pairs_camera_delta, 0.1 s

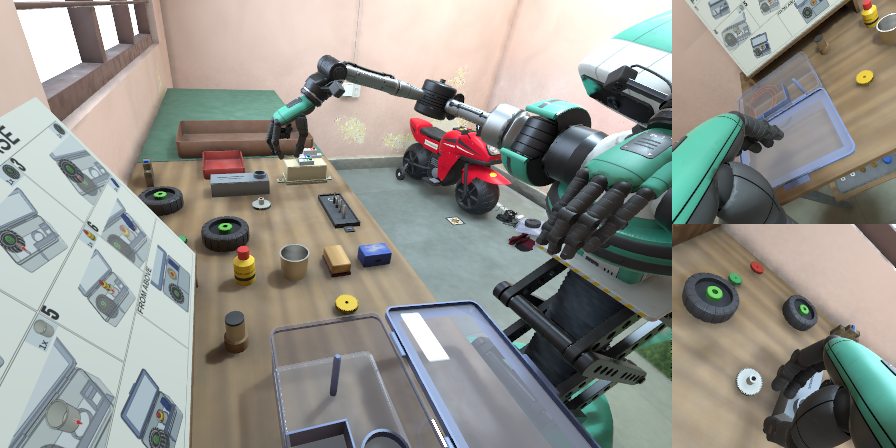R -119 -179 870, -8 85 51, -95 10 -31, 25, tips 15 27 124, 24 67 125, 6 67 125, -10 40 66, -21 39 60. L 313 10 444, -7 85 52, 92 -14 36, 96, tips 15 12 123, 21 -106 124, 4 -106 125, -13 -107 122, -28 -104 102. Base. Camera 452, 8 -85 -52

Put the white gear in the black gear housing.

R: position x=-25 y=+25 z=+4 rotation rx=+0.0 ry=+0.1 rz=+0.0 grip=+1 thumb thumb_x=+0 thumb_y=+0 thumb_z=+0 index index_x=+0 index_y=+0 index_z=+0 middle middle_x=+0 middle_y=+0 middle_z=+0 ring ring_x=+0 ring_y=+1 ring_z=+0 little little_x=+1 little_y=+0 little_z=+0 | L: position x=+0 y=+0 z=+0
